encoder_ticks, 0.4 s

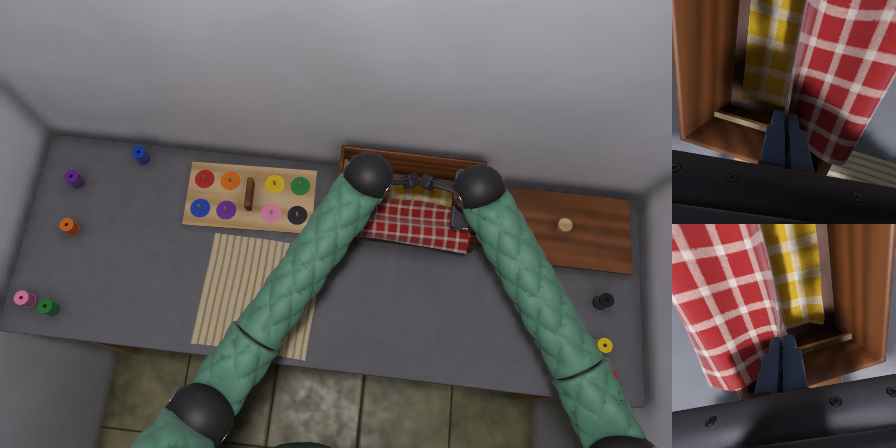R joints 21 37 -28 95 36 -87 -56, 763 -369 121, 18 -3 -98, 97 -14 18, 2. L joints 28 -10 -34 74 3 -93 -62, 790 -176 119, 18 -2 -98, -97 14 -18, 2. Torso joints 938. Camera 363 -103 1288, 30 -1 -95, -2 -100 1
2284,2469,1725,3131,2454,1053,1406,2,2366,1931,1656,2894,2081,985,1344,2,938

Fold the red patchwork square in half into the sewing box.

2310,2445,1710,3056,2453,1075,1379,0,2395,1919,1665,2805,2093,1030,1335,5,938
